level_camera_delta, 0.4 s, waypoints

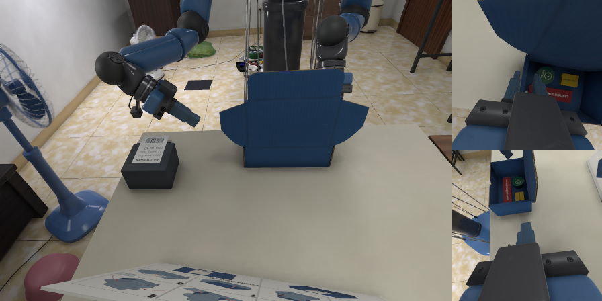R -114 375 560, 76 64 -10, -7 -7 -99, 0. L 239 416 569, -4 86 -51, -100 0 7, 28. Base. Camera 1323, -5 65 75, 100 8 0

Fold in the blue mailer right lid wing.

R513508482504500500500 L501514501500500500500 B500500500
